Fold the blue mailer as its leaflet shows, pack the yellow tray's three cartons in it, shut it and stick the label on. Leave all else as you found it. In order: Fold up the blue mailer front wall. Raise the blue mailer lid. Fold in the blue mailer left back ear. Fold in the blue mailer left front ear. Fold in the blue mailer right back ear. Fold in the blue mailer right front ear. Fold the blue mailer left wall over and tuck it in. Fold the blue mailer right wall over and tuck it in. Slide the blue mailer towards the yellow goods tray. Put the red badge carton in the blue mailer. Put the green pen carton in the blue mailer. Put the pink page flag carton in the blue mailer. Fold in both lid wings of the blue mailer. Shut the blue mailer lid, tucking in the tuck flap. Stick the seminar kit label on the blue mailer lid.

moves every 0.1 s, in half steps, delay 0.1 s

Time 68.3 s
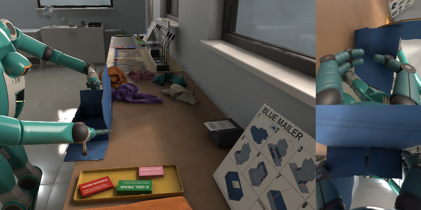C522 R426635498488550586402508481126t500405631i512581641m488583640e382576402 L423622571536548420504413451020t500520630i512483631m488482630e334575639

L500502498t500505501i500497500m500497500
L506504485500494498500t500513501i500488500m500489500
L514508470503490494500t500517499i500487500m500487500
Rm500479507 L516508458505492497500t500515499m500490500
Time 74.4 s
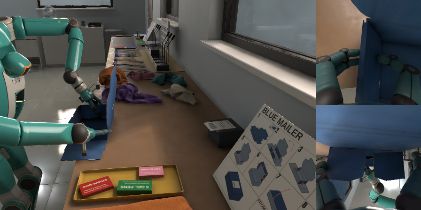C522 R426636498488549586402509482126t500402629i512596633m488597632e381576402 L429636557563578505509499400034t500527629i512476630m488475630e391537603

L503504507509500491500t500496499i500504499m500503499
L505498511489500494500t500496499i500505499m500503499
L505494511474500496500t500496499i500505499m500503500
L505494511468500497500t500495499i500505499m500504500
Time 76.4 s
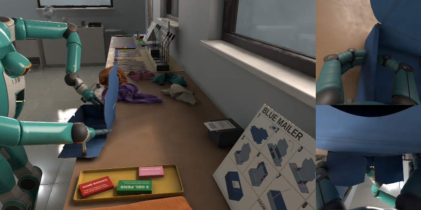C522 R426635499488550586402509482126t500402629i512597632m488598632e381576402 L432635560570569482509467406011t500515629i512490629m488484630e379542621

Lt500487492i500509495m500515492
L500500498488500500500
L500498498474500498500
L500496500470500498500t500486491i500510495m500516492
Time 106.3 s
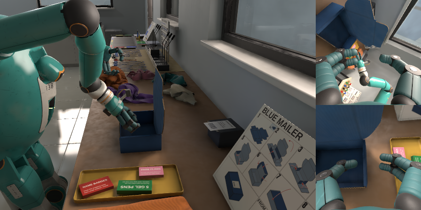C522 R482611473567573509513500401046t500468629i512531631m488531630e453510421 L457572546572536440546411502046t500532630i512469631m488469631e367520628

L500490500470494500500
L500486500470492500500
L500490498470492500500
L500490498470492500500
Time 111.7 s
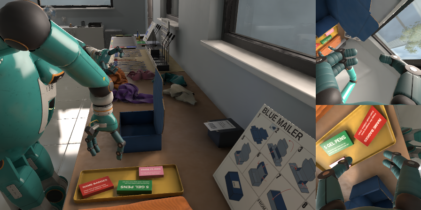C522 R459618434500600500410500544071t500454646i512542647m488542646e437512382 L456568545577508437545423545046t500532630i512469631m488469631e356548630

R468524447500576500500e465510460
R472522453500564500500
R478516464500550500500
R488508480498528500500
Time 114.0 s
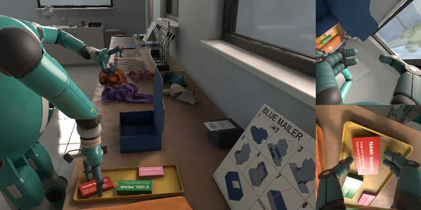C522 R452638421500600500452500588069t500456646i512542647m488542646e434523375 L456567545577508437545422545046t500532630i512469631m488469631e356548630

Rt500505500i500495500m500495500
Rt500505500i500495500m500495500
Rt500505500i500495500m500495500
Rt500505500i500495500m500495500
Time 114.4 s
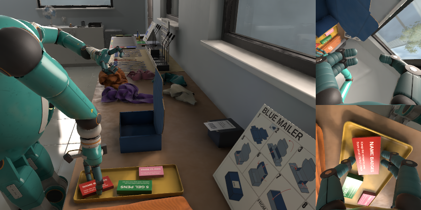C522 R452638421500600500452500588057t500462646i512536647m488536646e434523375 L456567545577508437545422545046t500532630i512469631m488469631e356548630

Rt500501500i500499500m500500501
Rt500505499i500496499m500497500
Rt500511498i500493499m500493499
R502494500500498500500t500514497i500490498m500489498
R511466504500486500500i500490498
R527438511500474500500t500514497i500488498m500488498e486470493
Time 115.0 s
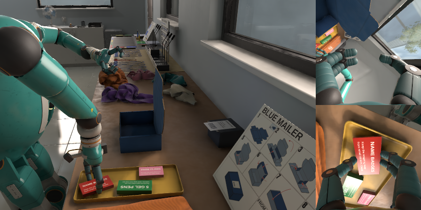C522 R452636421500600500450500587053t500465645i512535646m488535647e433523375 L456568545577508437545422545046t500532630i512469631m488469631e356548630

R560438524500460500500e504474511
R590452538500450500500
R592464550500450500500
R578472557498456502500
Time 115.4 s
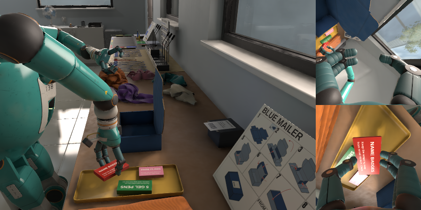C522 R467624428501600500426500567053t500465645i512534646m488534647e435517378 L456567545577508437544422545046t500532630i512469631m488469631e356548630

R568474571498460500500
R561476585500462498500
R549482596500464500500e545506576
R539486604500464500500e542506583
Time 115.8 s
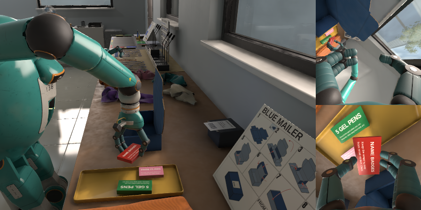C522 R481618445500600500409500541053t500465645i512534646m488534647e445518391 L456567545577508437545422545046t500532630i512469631m488469631e356548630

R520490604500466498500e535508578
R505496601502468498500e528510574
R495500601502468500500e524510575
R489500601500470500500e518512576
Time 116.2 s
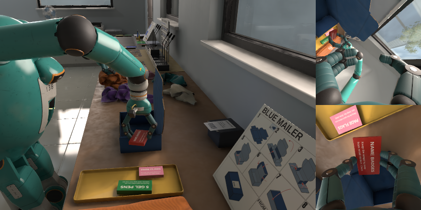C522 R484617468500600500401500516053t500465645i512534646m488534647e453520409 L456567545577508437544422545046t500532630i512469631m488469631e356548630

R485502601500470500500e515516579
R485500603502470500500e511516581
R485504603500474500500e508520586
R488508605500482498500e503522591
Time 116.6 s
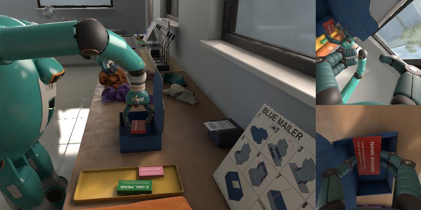C522 R481617491500600500400500493053t500465645i512534646m488534647e457523427 L456568545577508437545422545046t500532630i512469631m488469631e356548630

R487518611502490498500e495530599
R485528612e487542603
R487540593e482548590
R491554561e481552565
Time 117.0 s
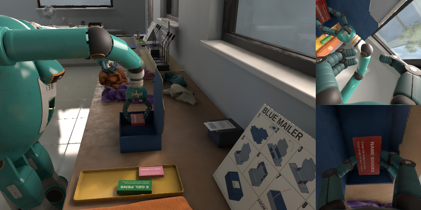C522 R477623517500600500401500486053t500465645i512534646m488534647e454533453 L456568545577508437545422545046t500532630i512469631m488469631e356548630

R496560531e484550542
R500560510e490546522
R500546500e494534511
R500528500e497520505
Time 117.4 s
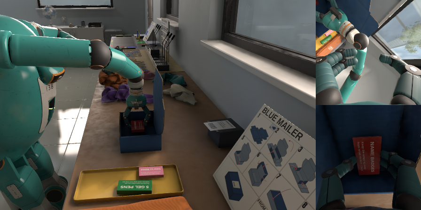C522 R477635521500600500401500487053t500465645i512534646m488534647e452541459 L456568545577508437545422545046t500532630i512469631m488469631e356548630

R502514500e497510505
R498514498e498510502
Re500504502
R500502500
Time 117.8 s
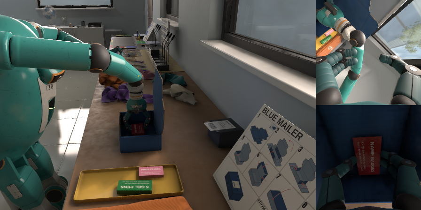C522 R477638521501600500401501487053t500465645i512534646m488534647e451545460 L456567545577508437544422545046t500532630i512469631m488469631e356548630

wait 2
R500502500498500500500t500510498i500492499m500491498
Rt500504500i500497500m500497500
R500502500500500500500t500499500i500501500m500501500
Rt500498500i500502500m500502500
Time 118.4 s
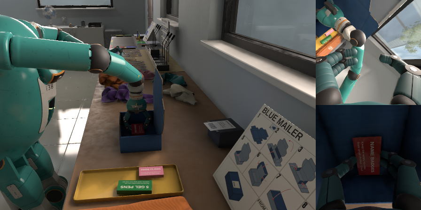C522 R477638521500600499401500487053t500464645i512534646m488534646e451545460 L456568545577508437545422545046t500532630i512469631m488469631e356548630

Rt500497500i500503500m500503500
Rt500496500i500504500m500504500
Rt500495500i500505500m500506500
Rt500497500m500506500
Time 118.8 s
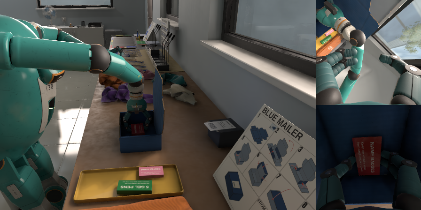C522 R477638521500600500401500487060t500461645i512537647m488537646e451545460 L456568545577508437545422545046t500532630i512469631m488469631e356548630

Rm500505500
Rm500502500
R500492498
R501450496m500499500
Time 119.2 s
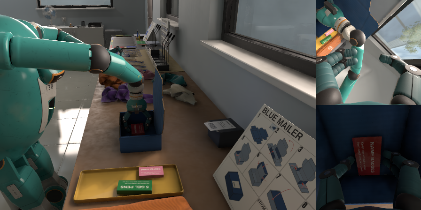C522 R477638521500600500401500487067t500458645i512541647m488542646e451545460 L456567545577508437545422545046t500532630i512469631m488469631e356548630

R502410491500502500500
R504414472500512500500e518430459
R506446450500522500500e517444447
R510466422500528502500e517456427
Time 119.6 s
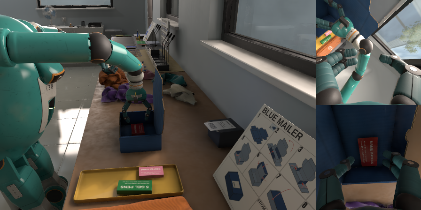C522 R477623518501600500400501491067t500458645i512541647m488542646e454534454 L456567545577508437544422545046t500532630i512469631m488469631e356548630

R515476399500534502500e513460409
R516484382500538500500e509464398
R514490376500538500500e500470396
R513494379500546502500e494476403
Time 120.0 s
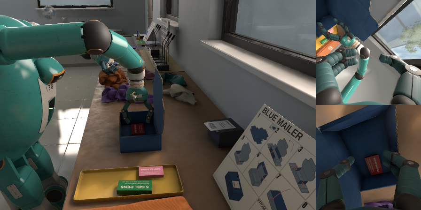C522 R481618494501600500402501519067t500458645i512541647m488542647e457523429 L456568545577508437545422545046t500532630i512469631m488469631e356548630

R513496387500558502500e487478413
R505504390498568502500e485482419
R500502394498572500500e479482423
R497500392498574500500e473482422
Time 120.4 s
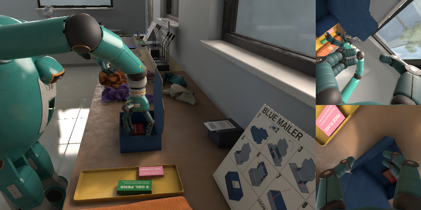C522 R483617471500600500417500556067t500458645i512541647m488542647e454519414 L456568545577508437545422545046t500532630i512469631m488469631e356548630

R495500393500574500500e469484423
R494506393500566500500e466490427
R496510395500558500500e465494432
R496514395500550500500e464498436
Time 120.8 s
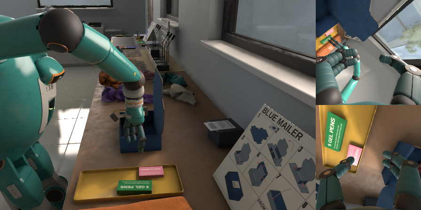C522 R482618447500600500458500591067t500458645i512541647m488542647e448516397 L456568545577508437545422545046t500532630i512469631m488469631e356548630

R490524398498546500500e465506442
R494518415498538500500e470504455
R494516434500530500500e477504468
R496512464500516500500
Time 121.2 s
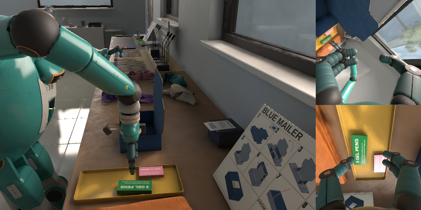C522 R481621426500600500492500600067t500458645i512541647m488542647e440516384 L456567545577508437544422545046t500532630i512469631m488469631e356548630

hold
hold
hold
R499516506t500503500i500497500m500496500
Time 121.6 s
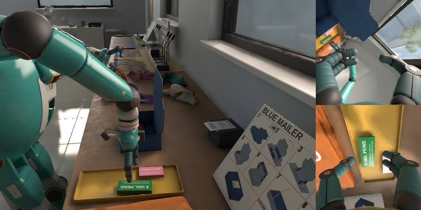C522 R481623421500600500499500600067t500458645i512541647m488542647e438516382 L456567545577508437545422545046t500532630i512469631m488469631e356548630

R501532512500502500500t500504500m500497500
R500538508t500503500m500497500
R501536504t500504500i500497500m500497500
R500532500t500501500i500499500m500499500
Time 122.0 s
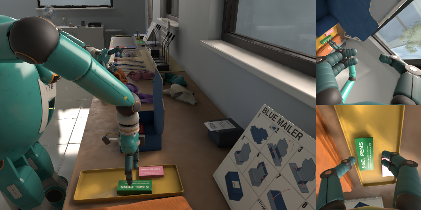C522 R481629423500600500500500600061t500461646i512538647m488539647e441521384 L457568545577508437545422545046t500532630i512469631m488469631e356548630

R500524500
R498514500t500499500
hold
hold
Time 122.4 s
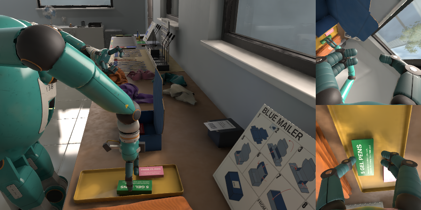C522 R481634423500600500500500600059t500462646i512538647m488538647e442523385 L456567545577508437545422545046t500532630i512469631m488469631e356548630

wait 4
R502500500
hold
R500502500
hold
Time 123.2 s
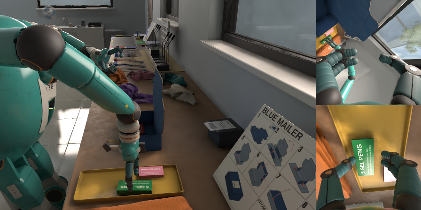C522 R481634423500600500500500600059t500462646i512538647m488538647e442523385 L456567545577508437545422545046t500532630i512469631m488469631e356548630

hold
R500502500
hold
hold
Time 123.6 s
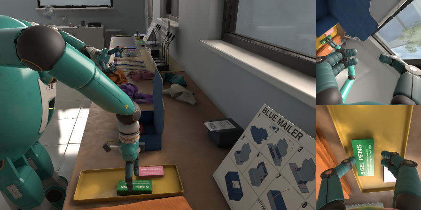C522 R481634423500600500500500600059t500462646i512538647m488538647e442523385 L456567545577508437545422545046t500532630i512469631m488469631e356548630

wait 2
R499502504
R500502508
R500502508
R500502508
